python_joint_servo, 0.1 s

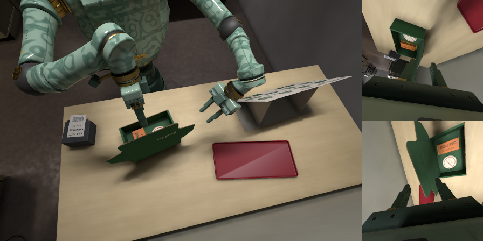R joints 87 21 -62 97 113 -138 33, 539 -91 372, 41 -3 -91, -91 9 -41, 64. L joints 66 28 -45 70 121 -102 -23, 581 134 256, 4 -65 -76, 100 9 -3, 40. Torso joints 372. Base. Camera 785 -78 853, -34 17 -92, 41 91 2
right.servo_j([1.519, 0.359, -1.090, 1.699, 1.969, -2.417, 0.567])
right.gripper.move(0.064)
left.servo_j([1.146, 0.495, -0.778, 1.227, 2.105, -1.780, -0.407])
left.gripper.move(0.040)
torso.move(0.372)
base.move(0.000, 0.000, 0.000)

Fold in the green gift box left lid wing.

right.servo_j([1.488, 0.167, -0.983, 1.378, 1.740, -2.346, 0.228])
left.servo_j([1.151, 0.444, -0.778, 1.149, 2.131, -1.810, -0.490])
